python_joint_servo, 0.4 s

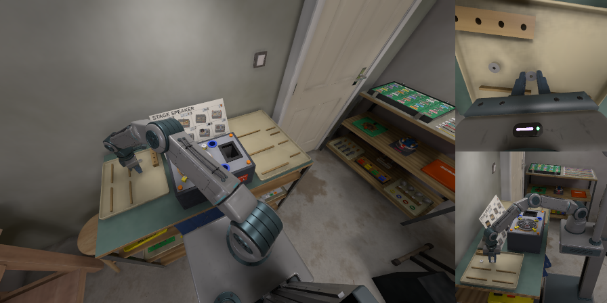R joints -22 67 26 59 -29 59 -54, 621 370 887, 1 -1 -100, -98 -20 -1, 23. Torso joints 592. Base. Camera -7 118 1599, 58 -27 -77, -42 -91 0
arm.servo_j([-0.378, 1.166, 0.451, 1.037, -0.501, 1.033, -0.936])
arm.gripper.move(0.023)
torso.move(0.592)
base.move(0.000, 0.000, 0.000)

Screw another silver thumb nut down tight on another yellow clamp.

arm.servo_j([-0.292, 1.027, 0.512, 1.225, -0.540, 1.028, -1.136])
arm.gripper.move(0.017)
